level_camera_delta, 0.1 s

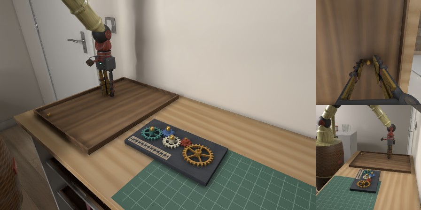R -246 410 897, 0 100 -1, -79 0 62, 32. Camera 1277, 0 48 88, 100 0 0

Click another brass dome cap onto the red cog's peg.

R500500500500500500468
